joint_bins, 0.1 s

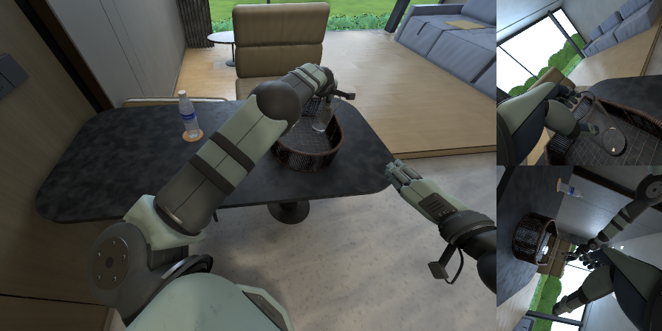R joints 144 41 23 130 -23 22 -129, 519 -81 277, 88 14 -46, -1 96 28, 81, tips 12 -11 103, 18 89 104, 3 90 105, -10 90 102. L joints 118 -8 -21 49 -13 -13 36, 781 204 240, 33 -12 -93, -92 -26 -30, 60, tips 12 -8 105, 18 -83 106, 3 -77 105, -11 -76 102. Torso joints 650. Camera 115 47 628, 49 40 -78, 63 -78 0

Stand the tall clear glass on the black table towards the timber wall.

128 128 128 128 128 128 128 255 128 128 128 128 128 128 128 128 128 128 128 128 141 124 116 151 116 138 131 144 128 128 128 128 128 128 128 128 128 128 128 128 128
